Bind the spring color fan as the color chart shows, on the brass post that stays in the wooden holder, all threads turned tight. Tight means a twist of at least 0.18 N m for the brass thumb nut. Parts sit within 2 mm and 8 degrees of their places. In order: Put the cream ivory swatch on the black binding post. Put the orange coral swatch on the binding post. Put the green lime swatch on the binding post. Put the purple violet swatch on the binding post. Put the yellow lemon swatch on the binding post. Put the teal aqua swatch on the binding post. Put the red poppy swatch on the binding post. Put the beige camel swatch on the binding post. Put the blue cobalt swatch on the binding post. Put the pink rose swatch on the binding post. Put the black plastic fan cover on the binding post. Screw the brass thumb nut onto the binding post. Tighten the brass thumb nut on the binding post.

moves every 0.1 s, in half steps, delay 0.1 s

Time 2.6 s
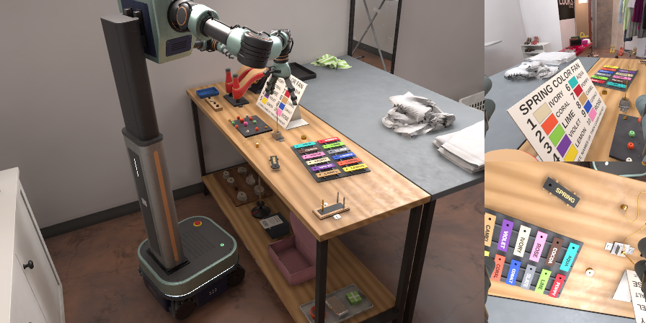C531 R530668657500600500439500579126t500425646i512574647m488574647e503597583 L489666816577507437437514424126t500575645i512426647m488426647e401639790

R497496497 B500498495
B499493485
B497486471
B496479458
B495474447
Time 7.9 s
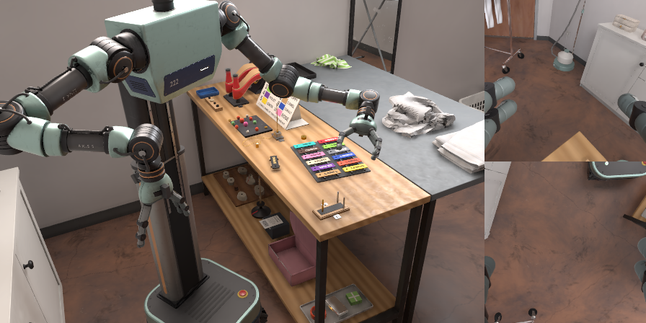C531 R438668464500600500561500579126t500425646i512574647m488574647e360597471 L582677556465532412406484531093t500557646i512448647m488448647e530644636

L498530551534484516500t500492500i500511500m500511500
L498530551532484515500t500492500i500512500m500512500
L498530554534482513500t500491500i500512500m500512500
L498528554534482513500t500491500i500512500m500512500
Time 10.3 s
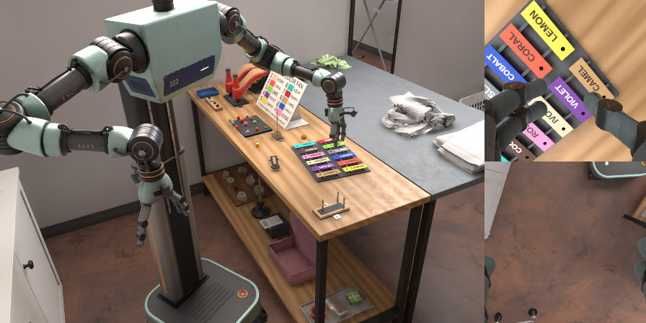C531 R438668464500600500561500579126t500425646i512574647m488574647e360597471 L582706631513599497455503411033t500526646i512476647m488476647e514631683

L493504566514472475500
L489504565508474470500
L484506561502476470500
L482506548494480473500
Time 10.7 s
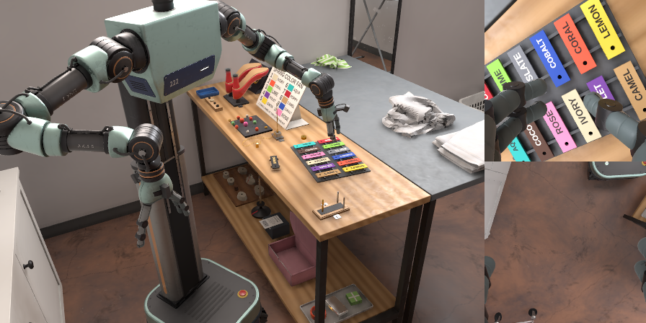C531 R438668464500600500561500579126t500425646i512574647m488574647e360597471 L581707643528596509472517405033t500526646i512476647m488476647e512623690

L483506535490486481500
L487504518492492491500
hold
hold
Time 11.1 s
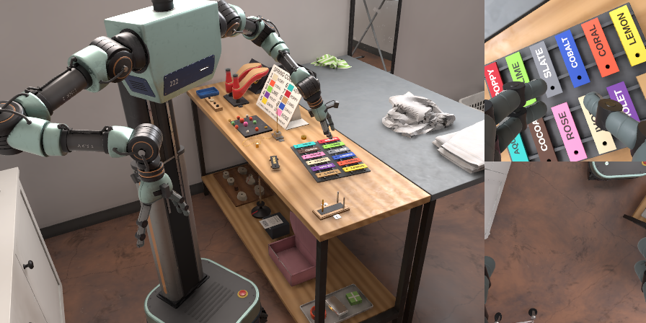C531 R438668464500600500561500579126t500425646i512574647m488574647e360598471 L578709650540591508485515402033t500526646i512475647m488476647e513611696

L499498502500500500500
hold
hold
hold
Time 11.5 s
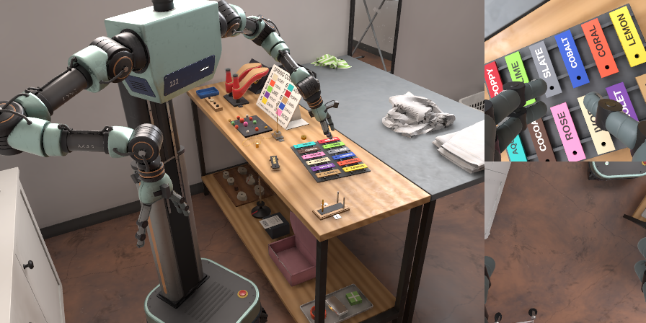C531 R438668464500600500561500579126t500425646i512574647m488574647e360598471 L578709650540591508485515402033t500526646i512475647m488476647e513611696

hold
hold
L496496502
hold
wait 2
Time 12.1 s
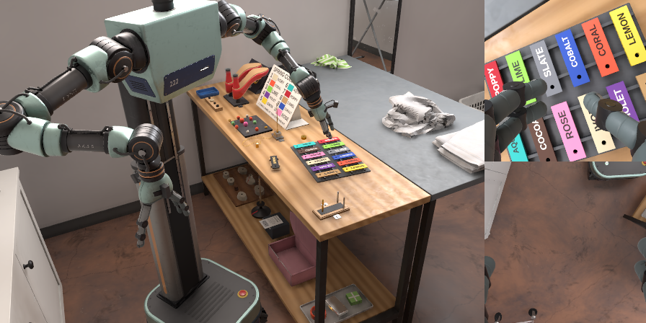C531 R438668464500600500561500579126t500425646i512574647m488574647e360598471 L578708650540591508485516402033t500526646i512476647m488476647e513610696

L493508499494494513500
L488520495489486525500
L479530490486478528500
L474538488486472525500
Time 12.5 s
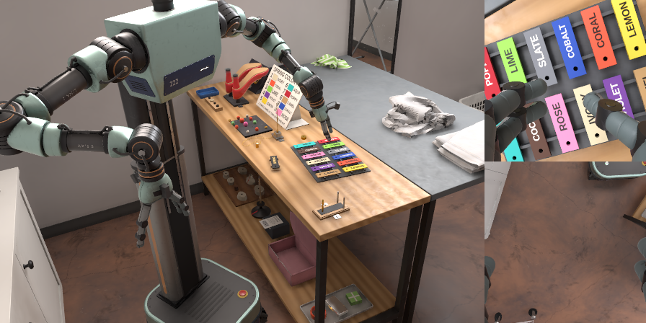C531 R438668464500600500561500579126t500425646i512574647m488574647e360598471 L576711649529595506490509401033t500526646i512475647m488476647e513612696

L469544487487468524500
L469546484490468523500
L469548484492470522500
L472548486493472523500
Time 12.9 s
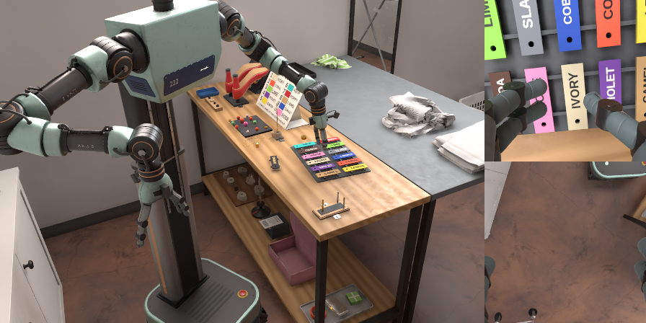C531 R438668464500600500561500579126t500425646i512574647m488574647e360597471 L569722646510599502514501401033t500526646i512475647m488476647e506630688

L478544489494476519500
L485532493498484511500
L491520498
hold
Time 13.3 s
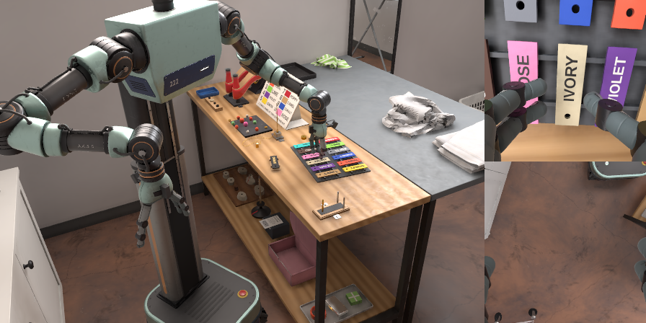C531 R438668464500600500561500579126t500425646i512574647m488574647e360597471 L566729643500600500526500403033t500526646i512475647m488476647e504637682

hold
hold
L498508499
L500518494500502500500
L500522494
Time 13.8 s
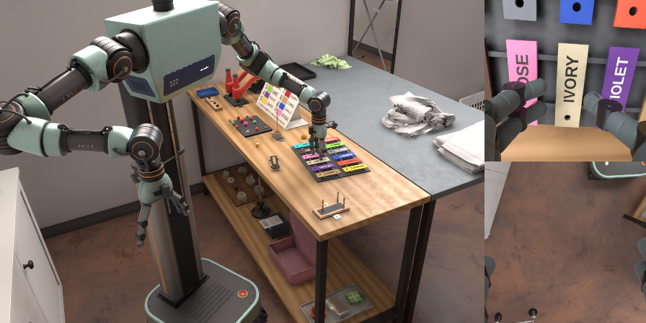C531 R438668464500600500561500579126t500425646i512574647m488574647e360598471 L565731643500600500526500403033t500526646i512475647m488476647e504640680

L500518500
L499518502
L499520502
L500514500
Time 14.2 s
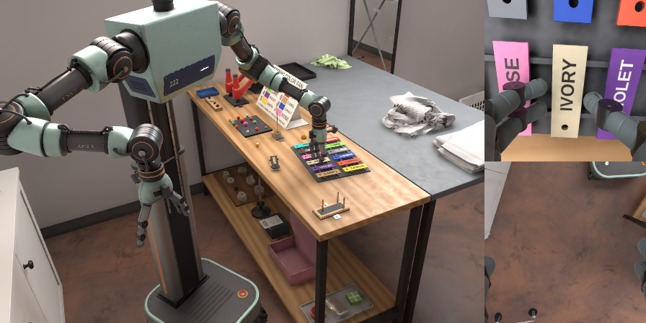C531 R438668464500600500561500579126t500425646i512574647m488574647e360597471 L566735643500600500525500403033t500526646i512475647m488476647e503643676

L499508502
hold
hold
L497500503t500495500i500505500m500505500
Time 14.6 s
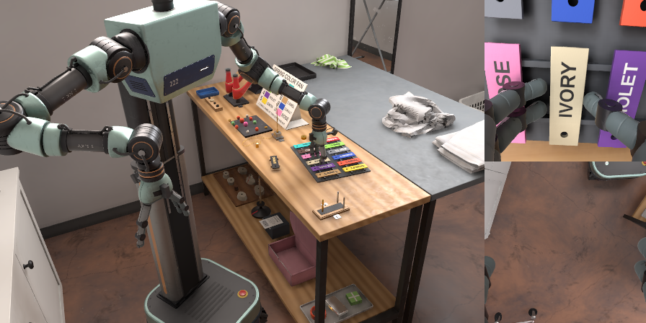C531 R438668464500600500561500579126t500425646i512574647m488574647e360598471 L566737643500600500525500403033t500525645i512475647m488475646e503643676

L497498503
L499496502i500505500
L497492500t500497499i500502499m500502499
L498474496t500491497i500506498m500506498
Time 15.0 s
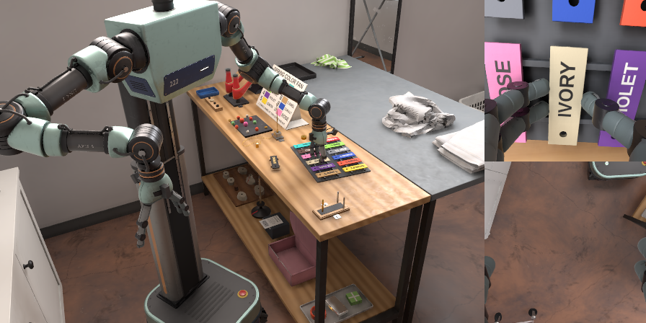C531 R438668464500600500561500579126t500425646i512574647m488574647e360598471 L566736643500600500525500403028t500523646i512479647m488478647e503643676

L497454485500500497500t500485494i500511496m500511496
L498448453501498487500t500484494i500512496
L494452421500496476500t500484494i500513496m500512496
L492466400496494468500
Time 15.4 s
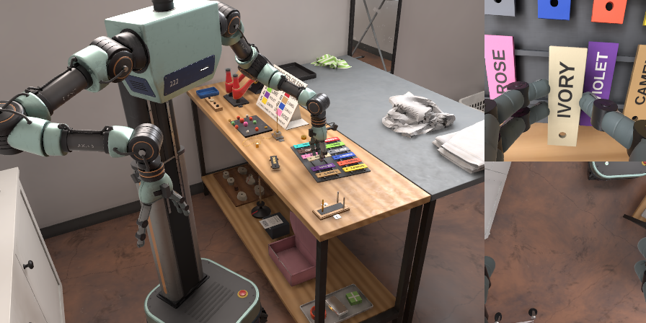C531 R438668464500600500561500579126t500425646i512574647m488574647e360597471 L566727634508600501526498404025t500521645i512479646m488479646e501642678

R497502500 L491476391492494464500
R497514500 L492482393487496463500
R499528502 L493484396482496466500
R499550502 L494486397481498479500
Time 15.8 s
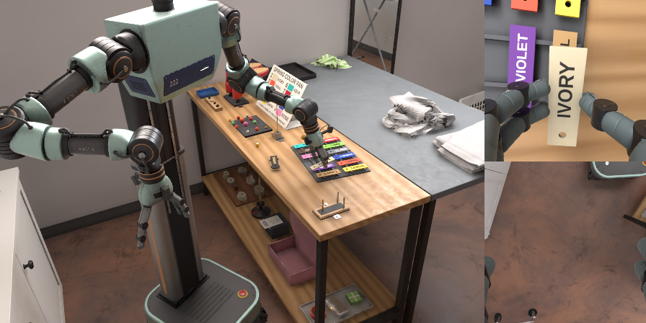C531 R438671464500600500561500579126t500425646i512574647m488574647e359606474 L565723611533594493528483405025t500521645i512479646m488479646e487653667

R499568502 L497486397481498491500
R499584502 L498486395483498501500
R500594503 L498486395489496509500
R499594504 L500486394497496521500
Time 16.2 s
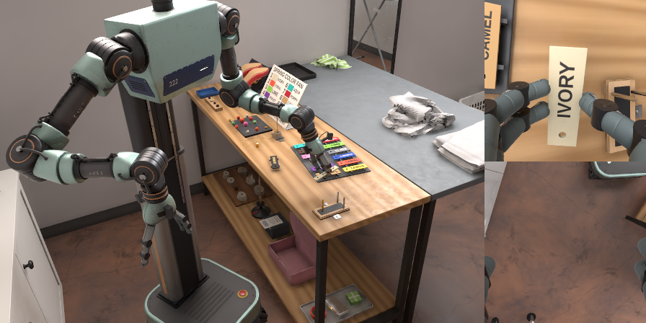C531 R438688464500600501561500579126t500425646i512574647m488574647e362630488 L565720589535592484530473408023t500520644i512480646m488480646e483660648

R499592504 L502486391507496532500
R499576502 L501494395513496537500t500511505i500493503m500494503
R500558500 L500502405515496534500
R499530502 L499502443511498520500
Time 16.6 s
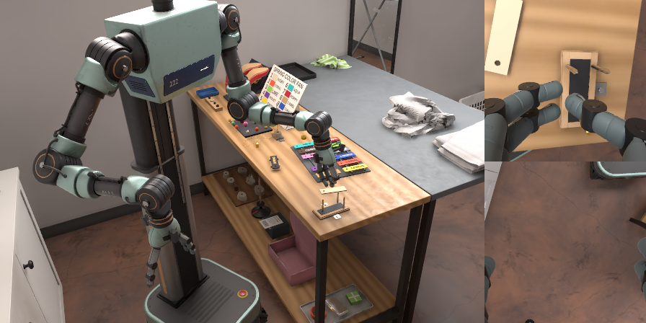C531 R438704464500600501561500579126t500425646i512574647m488574647e367643500 L565719567512599492537488408014t500516644i512485645m488484645e495660620

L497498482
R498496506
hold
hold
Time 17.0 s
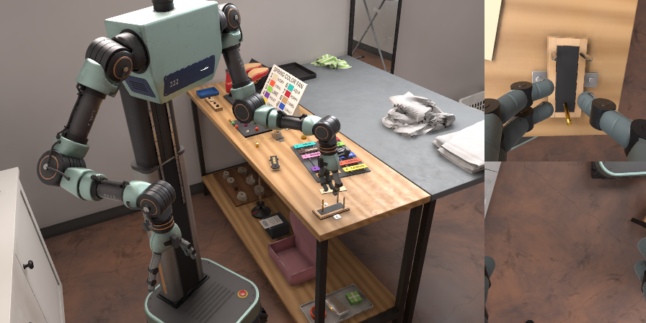C531 R438706464500600500561500579126t500425646i512574647m488574647e367644501 L564719564509599494538491408021t500520646i512482646m488482646e496659617

hold
hold
Lt500505502i500495502m500495502
Lt500520505i500481504m500481504
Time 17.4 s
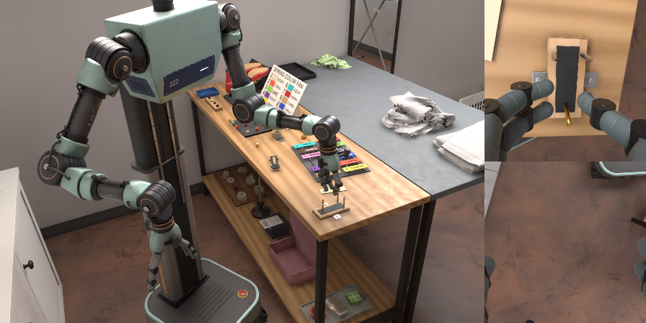C531 R438706464500600500561500579126t500425646i512574647m488574647e368644501 L565720564509599494538491408022t500520646i512481647m488482646e496659617

Lt500536504i500461504m500461504
L497498503t500544499i500458501m500458501
Lt500534496i500467497m500467497
Li500478495m500478495
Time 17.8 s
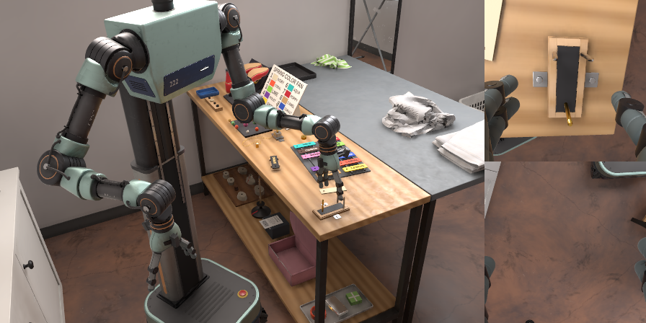C531 R438706464500600500561500579126t500425646i512574647m488574647e367644501 L564719564509599494538491408102t500560650i512442651m488442651e496659617

Lt500510497
Lt500506498
Lt500501499i500500499m500500499
L502498507t500490499i500510499m500509499
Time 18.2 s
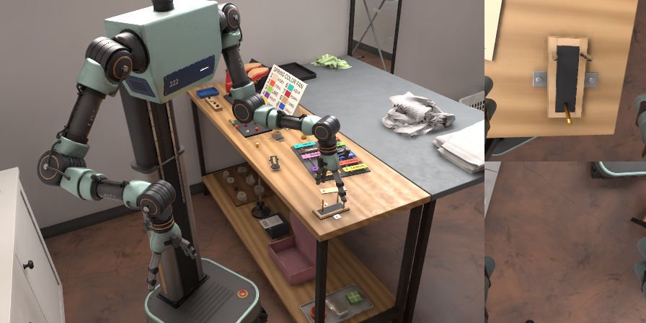C531 R438706464500600500561500579126t500425646i512574647m488574647e367644501 L564719564509599494538491408126t500575646i512427647m488427647e496659617

L502496513500502500500t500488500i500511500m500511500
L504496522495506490500t500489499i500510499m500511499
L503494530486508477500t500492500i500511500m500511500
L501496538481508467500t500494500i500511500m500511500
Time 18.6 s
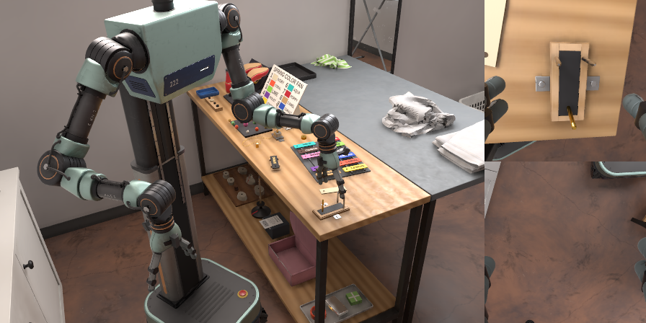C531 R438706464500600500561500579126t500425646i512574647m488574647e367644501 L566719568516598489534484407103t500560646i512441647m488441647e493661623

L503496542482508466500t500495500i500511500m500512500
R497498503 L507500543488510471500t500495500i500511500m500512500
L510502543496510480500t500493500i500511496m500512495
L513506543505508491500t500492499i500512491m500512489
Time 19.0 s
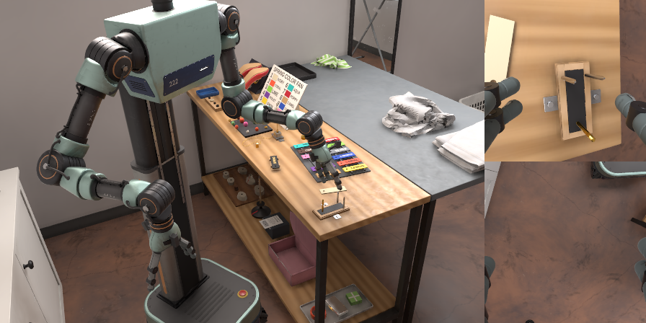C531 R437706464500600500561500579126t500425646i512574647m488574647e367644501 L567719576534592479523471407081t500554646i512455646m488456646e485662637

L512510545511508499500t500491500i500513485m500513485
L512512545516510512500t500491496i500511488m500511489
L511512542520510523500t500491492i500504493m500503494
L514514539521510531500t500491489i500503497m500503498
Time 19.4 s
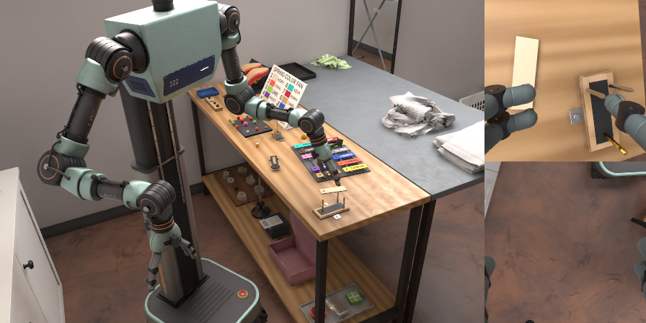C531 R438706464500600500561500579126t500425646i512574647m488574647e367644501 L569721585527596487518482403055t500542642i512469632m488470631e491661641

L513520537519508533500t500488487i500503499
L512526532518508531500t500491494i500502500m500501500
L509532526515506529500t500498503i500504499m500504499
L506534518509504521500t500505504i500501500m500501500
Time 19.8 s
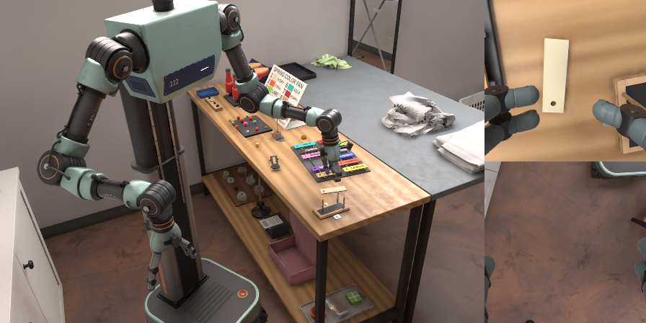C531 R438706464500600500561500579126t500425646i512574647m488574647e367644501 L571726591507600497515496401043t500531632i512471631m488471631e501659638

L502532513t500500497
L499528507502502501500t500497494
L497524503t500496495
L497518500t500500499i500501499m500501499
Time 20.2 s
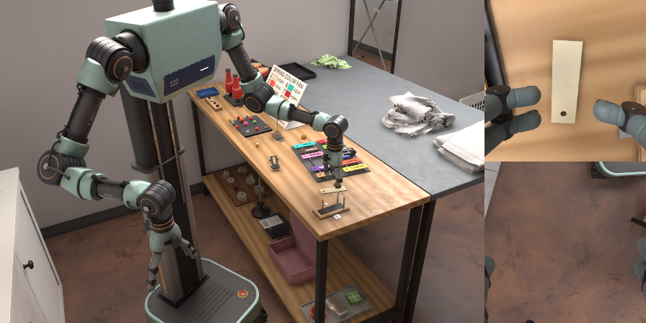C531 R438706464500600500561500579126t500425646i512574647m488574647e367644501 L572733593500600500513500401042t500531630i512473631m488473631e506657635

L500514500t500498500i500499500m500499500
hold
hold
hold
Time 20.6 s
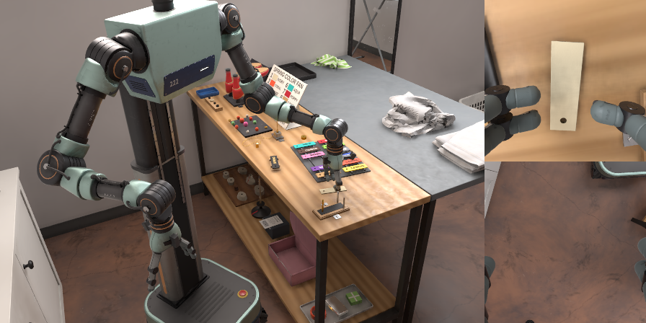C531 R438706464500600500561500579126t500425646i512574647m488574647e367644501 L572735593500600500513500401040t500529630i512472631m488472630e506657633

hold
L497514503
L497528503499498502500
L499534502
L502526501
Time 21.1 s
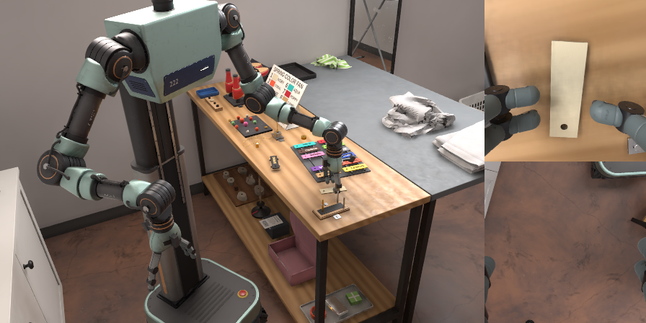C531 R438706464500600500561500579126t500425646i512574647m488574647e367644501 L572739593499600500514500401040t500529630i512472631m488472630e507657633

L499514502
hold
hold
hold
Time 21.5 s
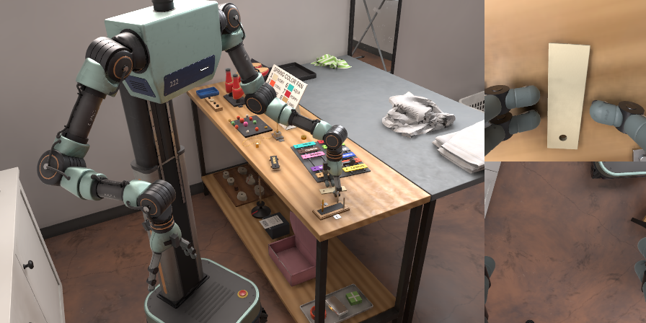C531 R438706464500600500561500579126t500425646i512574647m488574647e367644501 L572742593499600500514500401040t500529630i512472631m488472630e507657631

hold
L500498503
L500498503500502497500t500496499i500504500m500504500
L500498503t500488499i500512500m500512500
L499498502500500500500t500489500i500512500m500512500
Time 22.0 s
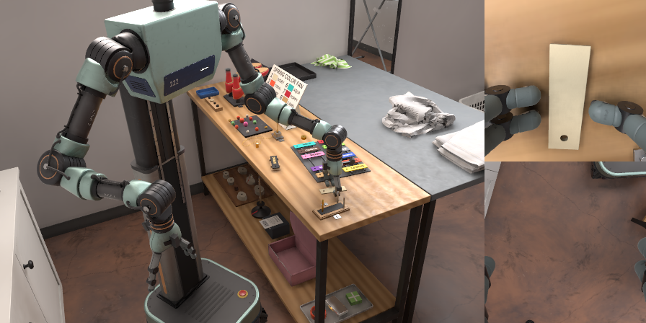C531 R438706464500600500561500579126t500425646i512574647m488574647e367644501 L572742593500600500513500401036t500527630i512474631m488474631e507657631

Lt500494500i500504500m500504500
Lt500502499i500500499m500500499
Lt500501497i500500498m500500498
hold
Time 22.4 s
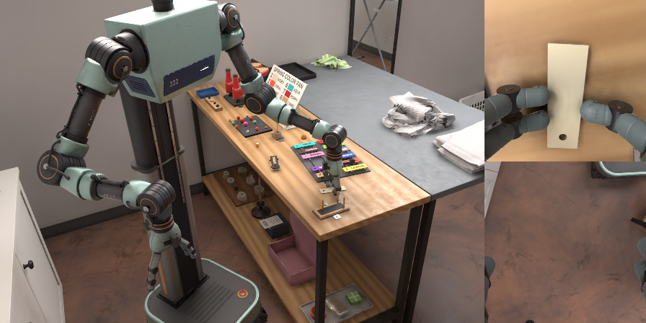C531 R438706464500600500561500579126t500425646i512574647m488574647e367644501 L572742593500600500514500401025t500521630i512480630m488480630e507657631

Lt500498499i500503499m500503499
Lt500497501i500502501m500502501
Lt500500501i500499501m500499501
Lt500498500i500501500m500501500
Lt500497499i500502499m500502499
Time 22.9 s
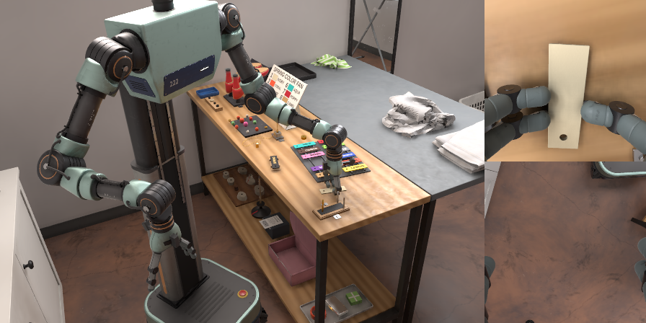C531 R438706464500600500561500579126t500425646i512574647m488574647e367644501 L572742593500600500514500401024t500521629i512480631m488480630e507657631

hold
Lt500497499i500503499
L499498502
L499490502
L499482502m500503499
L500478503t500496499
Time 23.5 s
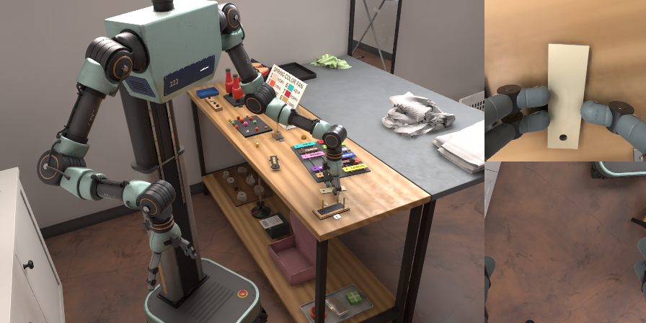C531 R438706464500600500561500579126t500425646i512574647m488574647e367644501 L572741593500600500514500401024t500521629i512480630m488480630e507657632

L497478503500502500500
L489472504500506500500
L478468507500514500500
L464476511500524500500
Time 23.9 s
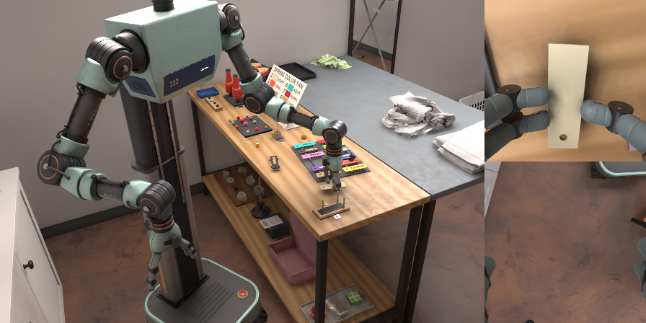C531 R438706464500600500561500579126t500425646i512574647m488574647e367644501 L571737594500600500512500401024t500521630i512480631m488480630e506658634

L453488515500534500500
L449496516500536500500
L447498518500538500500
L446500517502538501500
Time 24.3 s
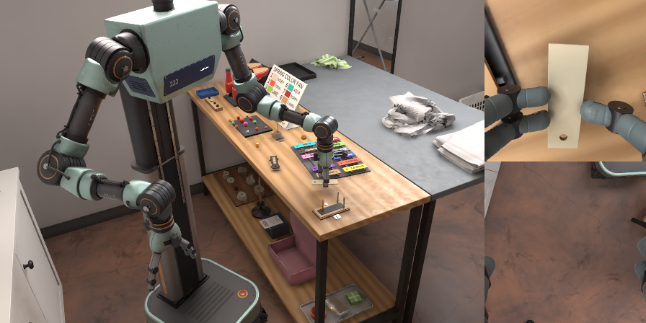C531 R438706464500600500561500579126t500425646i512574647m488574647e367644501 L561733596501600500487500401024t500521630i512480631m488480630e496660642

L446500517500538503500
L446500517499538502500
L447500518500538500500
L447500518500538500500
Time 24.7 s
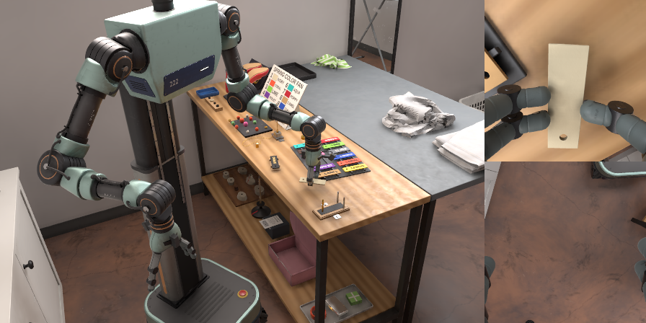C531 R438706464500600500561500579126t500425646i512574647m488574647e367644501 L550734600500600500460500408024t500521630i512480631m488480630e487660647

L447500518500538500500
L446500517500538500500
L447500515500538500500
L449500516499536502500
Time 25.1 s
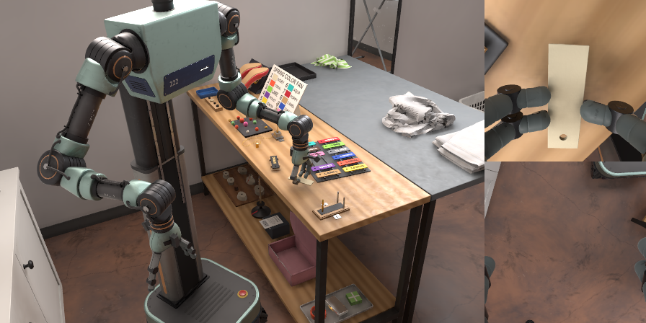C531 R438706464500600500561500579126t500425646i512574647m488574647e368644501 L539734603500600500437500422024t500521630i512480631m488480630e477659652

L447500518499536502500
L446500519500538500500
L446500517500538500500
L447506515500538500500
